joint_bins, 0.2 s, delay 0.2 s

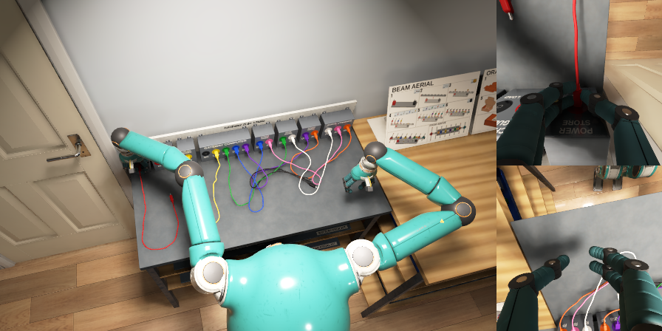R joints 121 104 -82 125 112 -92 -42, 380 -327 144, -1 2 -100, 0 100 2, 27, tips 0 -22 145, 12 22 147, -12 22 147. L joints 123 30 118 56 -105 -85 -145, 586 505 70, 4 -3 -100, -4 100 -3, 5, tips 0 9 144, 12 -11 147, -12 -13 147. Torso joints 411. Base. Camera -244 176 1384, 52 -8 -85, -11 -99 2

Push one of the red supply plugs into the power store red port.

128 128 128 128 128 128 128 55 128 128 128 128 128 128 128 128 128 129 126 128 133 128 129 125 35 128 144 133 128 115 131 128 115 132 128 128 128 128
